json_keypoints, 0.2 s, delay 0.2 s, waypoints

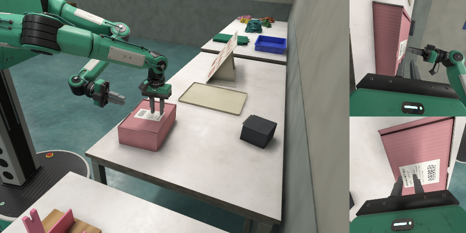R 751 -61 914, 3 0 -100, -99 12 -3, 28. L 589 -40 929, 98 -8 -18, 18 -1 98, 14. Base. Camera 961 -903 1422, -13 84 -52, 98 19 5
{"right": {"points": [746.9, -61.5, 1033.6, 775.0, -64.0, 914.5, 726.9, -58.4, 912.9]}, "left": {"points": [471.0, -31.0, 950.4, 591.8, -40.4, 945.6, 585.7, -39.9, 912.2]}, "base": [0.0, 0.0, 0.000]}

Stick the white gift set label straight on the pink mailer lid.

{"right": {"points": [700.6, -54.7, 1023.7, 728.0, -57.7, 904.4, 679.9, -52.1, 903.0]}, "left": {"points": [421.5, -28.5, 972.0, 542.3, -37.5, 967.6, 536.3, -37.1, 934.2]}, "base": [-0.4, -0.5, 0.001]}
